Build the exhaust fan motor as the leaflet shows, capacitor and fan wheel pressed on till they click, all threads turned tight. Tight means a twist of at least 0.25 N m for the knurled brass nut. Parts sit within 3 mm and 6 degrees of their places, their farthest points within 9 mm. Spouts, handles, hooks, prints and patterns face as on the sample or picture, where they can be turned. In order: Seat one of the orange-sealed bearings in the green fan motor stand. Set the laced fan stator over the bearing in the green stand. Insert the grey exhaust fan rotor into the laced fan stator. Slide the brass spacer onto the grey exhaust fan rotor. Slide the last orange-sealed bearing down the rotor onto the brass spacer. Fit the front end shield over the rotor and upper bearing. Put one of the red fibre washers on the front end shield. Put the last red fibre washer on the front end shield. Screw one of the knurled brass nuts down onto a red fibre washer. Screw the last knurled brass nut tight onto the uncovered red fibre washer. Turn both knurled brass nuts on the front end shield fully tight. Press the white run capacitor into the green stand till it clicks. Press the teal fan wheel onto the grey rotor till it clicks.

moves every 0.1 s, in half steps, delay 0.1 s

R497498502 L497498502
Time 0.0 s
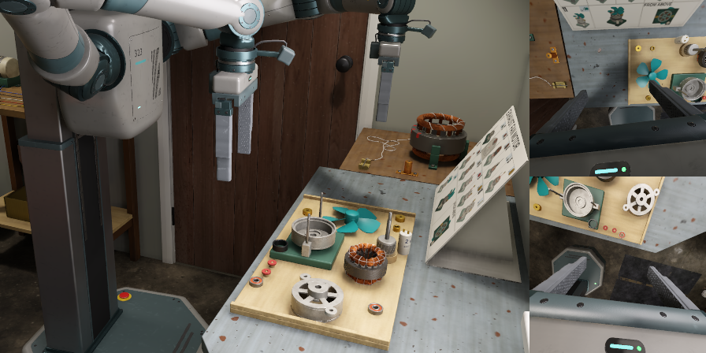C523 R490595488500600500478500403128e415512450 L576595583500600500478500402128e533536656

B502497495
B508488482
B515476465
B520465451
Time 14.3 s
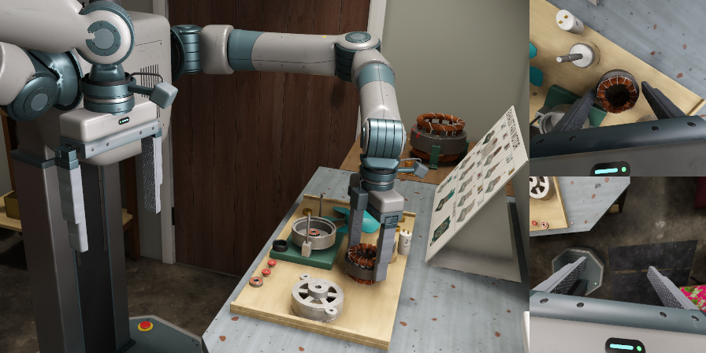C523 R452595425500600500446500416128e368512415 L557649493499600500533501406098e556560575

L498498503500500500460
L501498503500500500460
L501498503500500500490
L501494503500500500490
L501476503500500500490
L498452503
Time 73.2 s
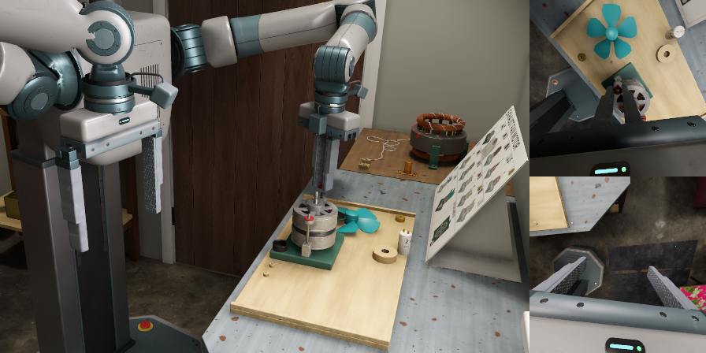C523 R452595425500600500446500416128e368512415 L537624530500600500569500428017e558541611

hold
hold
hold
L499504502
L500510500
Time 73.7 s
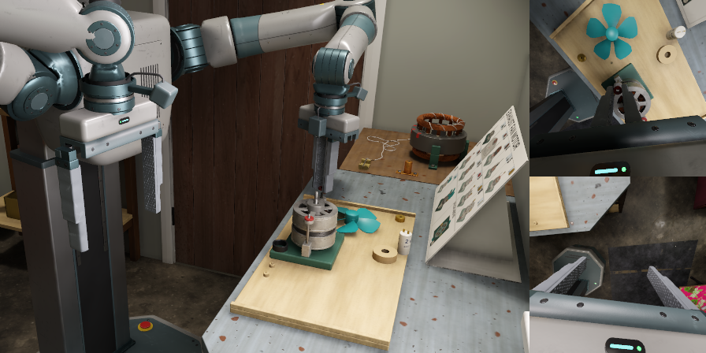C523 R452595425500600500446500416128e368512415 L536625530500600500569500428017e558542611

L500514500
L499516502
L499518502
L499520502
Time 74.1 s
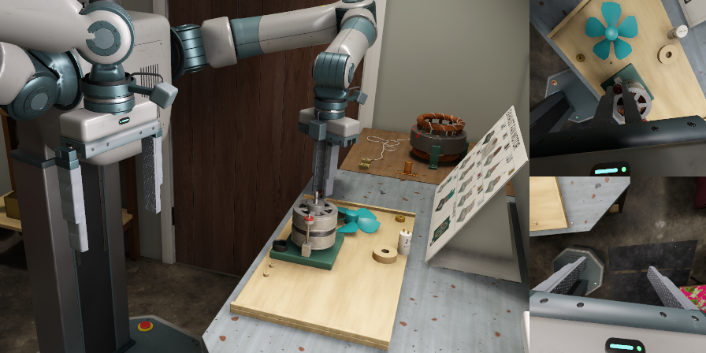C523 R452595425500600500446500416128e368512415 L537627530500600500569500428017e558543611

hold
L497508501
hold
hold
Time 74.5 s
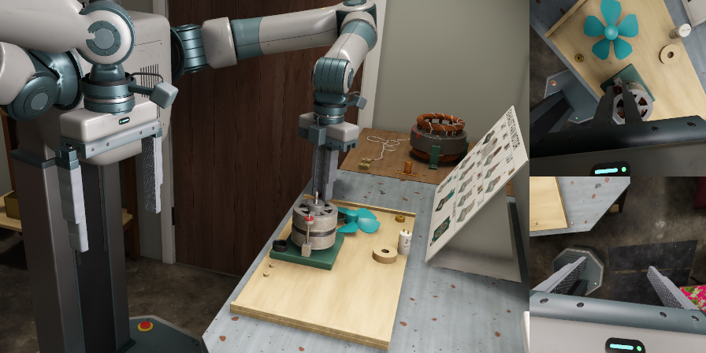C523 R452595425500600500446500416128e368512415 L537629530500600500569500428017e558545610

hold
L501498503498500499510
hold
hold
L498498503500500500500
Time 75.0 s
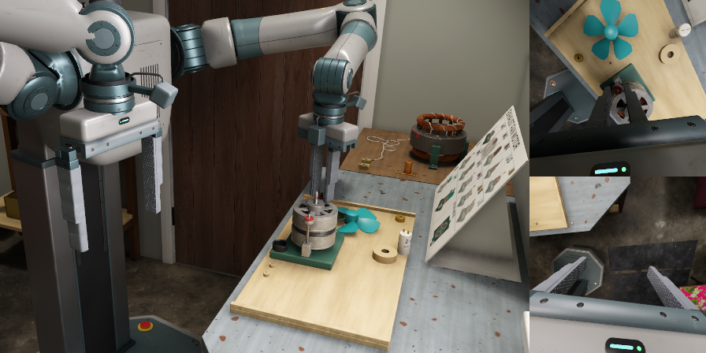C523 R452595425500600500446500416128e368512415 L537629530500600500569500428027e558545611

L498496503
L499478506
L497458512500494500500
L496454528500470500500e492470528
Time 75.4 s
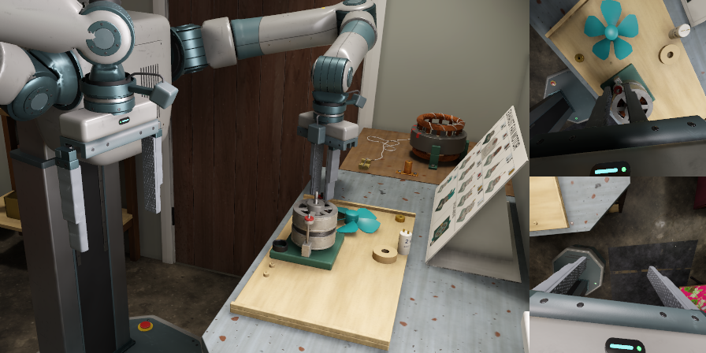C523 R452595425500600500446500416128e368512415 L536628530500600500569500428027e558544611

L493464545500440500509e491472544
L493488564500410500500e491482560
L490514576500388500500
L490536588500376500500
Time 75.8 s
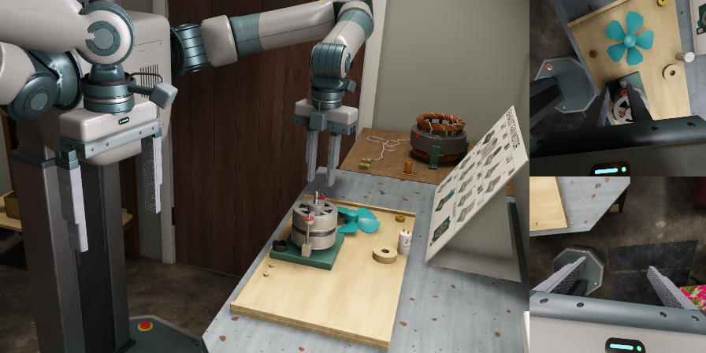C523 R451595425500600500446500416128e368512415 L536623537500600500589500455036e557540617

L489552592500370500500
L488562591500368500500e491536575
L488570584500368500500e491538567
L489578571500378500500
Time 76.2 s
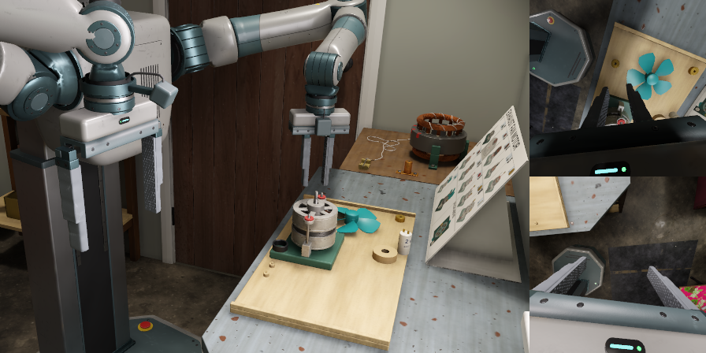C523 R452595425500600500446500416128e368512415 L534632551500600500597500524036e556544630

L490586557500392500500
L493582541500426500500
L494570525
L497546512
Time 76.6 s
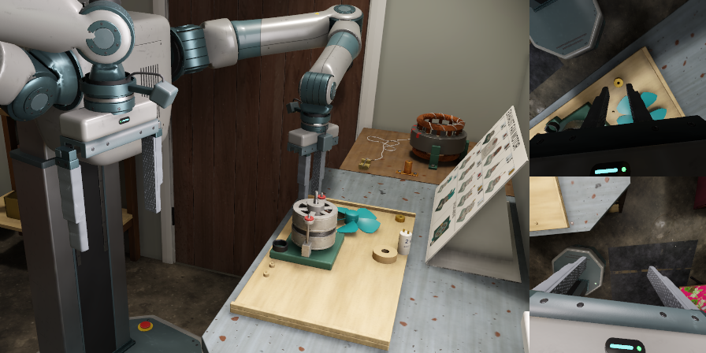C523 R452595425500600500446500416128e368512415 L533645560500600500570500571036e555552638

L499524506501494498500
hold
hold
L497498501500500500500
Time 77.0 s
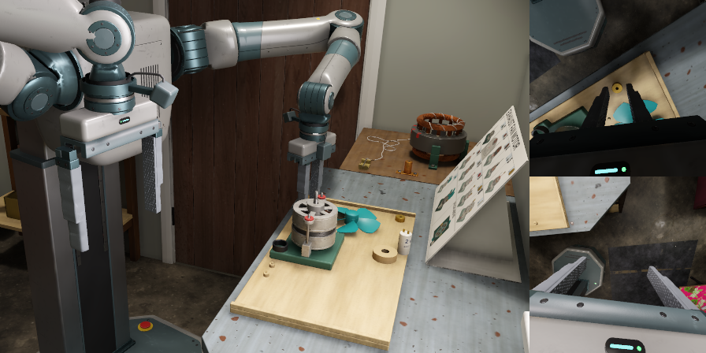C523 R452595425500600500446500416128e369512415 L533649561501600500567499574036e555555638

hold
L499502502
L500516500e503504495
L498530499e505514489
L498530499e505512484
L498522499
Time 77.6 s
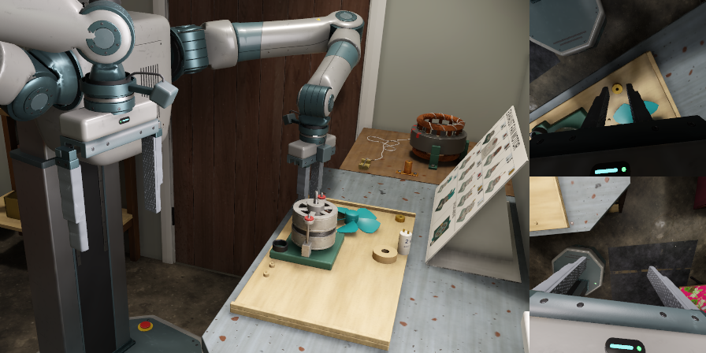C523 R452595425500600500446500416128e369512415 L533651561501600500567499574036e556556637

L500510500
L499504502500500500464
hold
hold
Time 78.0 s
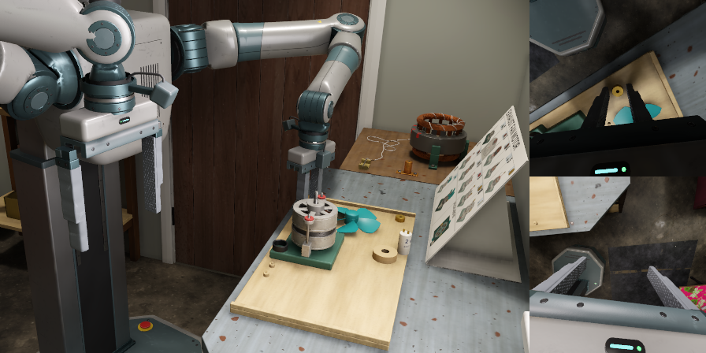C523 R452595425500600500446500416128e369511415 L533654561500600501567499574031e556557636

hold
L499496502
L497476501
L498450499500498500500
L500414493500490500500
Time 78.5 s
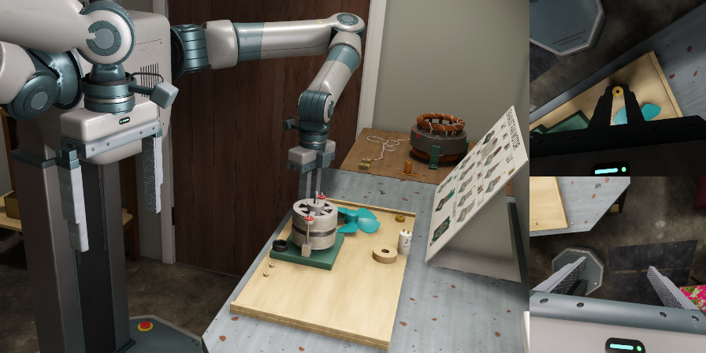C523 R452595425500600500446500416128e369511415 L533654561500600501567499574022e556557637

L501390487500476500500e492440502
L500382477499442502500e492434495
L501388468499408502500e493434484
L503404454499384502500e498440466
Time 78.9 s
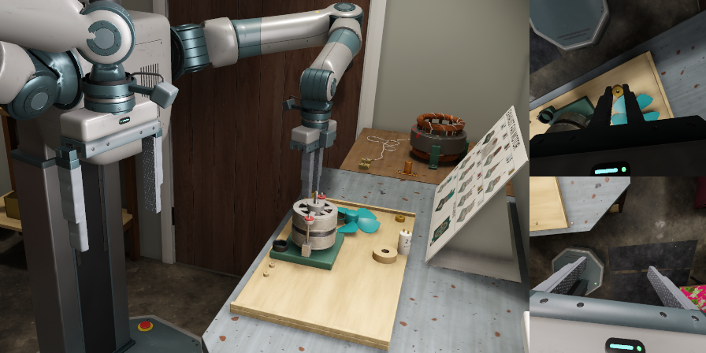C523 R452595425500600500446500416128e369511415 L533639559500600500557500582022e555549638

L506420445500374500500e502444452
L506438433500370500500e505452435
L507456424500368500500e507460422
L509476414500368500500e508468408
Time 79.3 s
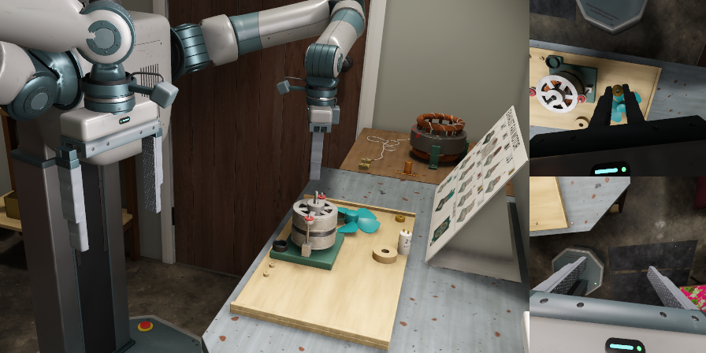C523 R452595425500600500446500416128e369511415 L534625550500600500494500600022e555539631

L511492408500376500500e508474401
L509502414498406499500
L508508427498440499500
L503508454498470499500
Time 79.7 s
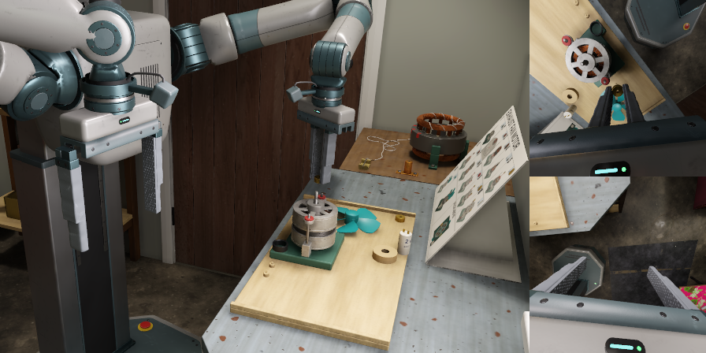C523 R452595425500600500446500416128e369511415 L536623536500600500433500575022e556535616

L502504478
L500500493
hold
hold
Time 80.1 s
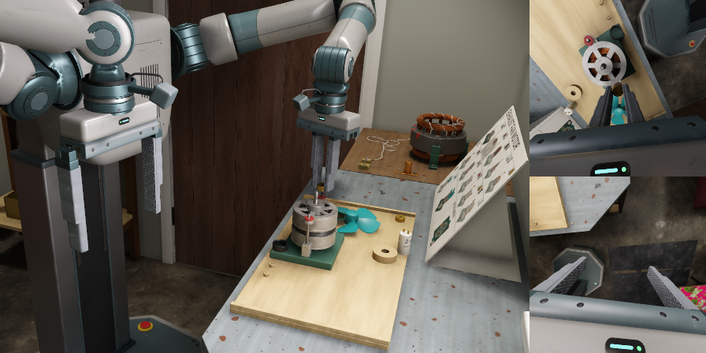C523 R452595425500600500446500416128e368511415 L536624530500600500424500565022e556535610

hold
L501504503500488500500
L501508503500476500500
L501512503500476500500
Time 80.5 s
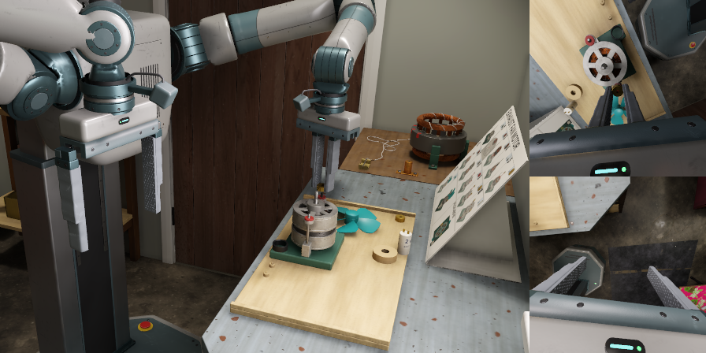C523 R452595425500600500446500416128e368511415 L537624530500600500422500563022e556535610

L501514503500482500500
L501514503500490500500
L498514503500502500500
L499510502498544499500
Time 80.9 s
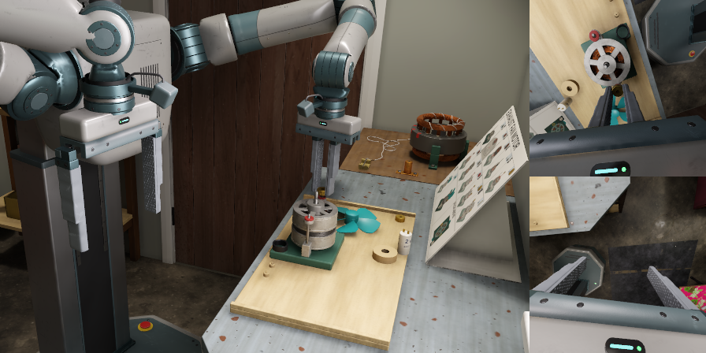C523 R452595425500600500446500416128e368511415 L537626530500600500416500555022e556536610

L499506502500590500500
L499502502498626499500e503516502
L499502502498642499500
L499502502499648502500
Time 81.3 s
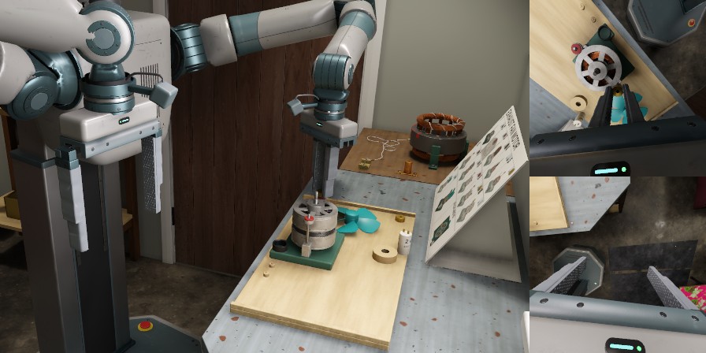C523 R452595425500600500446500416128e369511415 L537627530500600500450500587022e557538610

L499502502499650502500e505520503
L499502502499652502500
L498502503499652502500
L498502503500652500500e505520503
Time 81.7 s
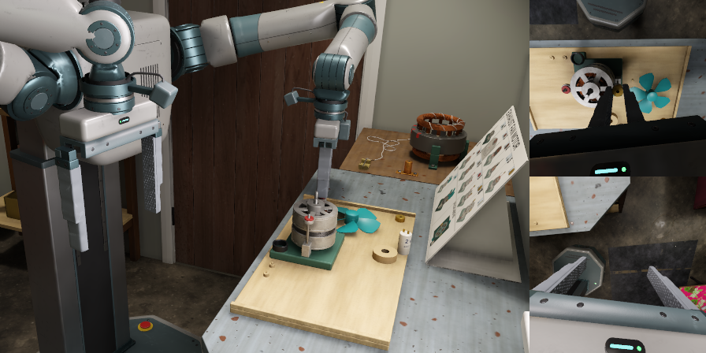C523 R452595425500600500446500416128e368511415 L537627530500600500530500595022e558540610

L498502503499652502500
L498502503499652502500e503514499
L498502503499652502500
L498502503499654502500
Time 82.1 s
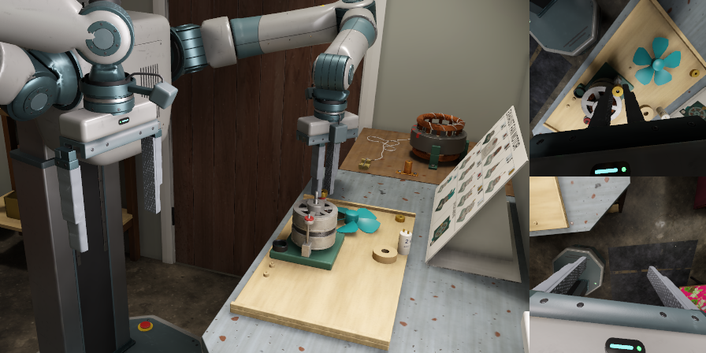C523 R451595425500600500446500416128e368512415 L537627530500600500591500542022e558543610

L498502503499654502500e503516499
L498502503499652502500
L500502504500652500500
L500502504502652501500
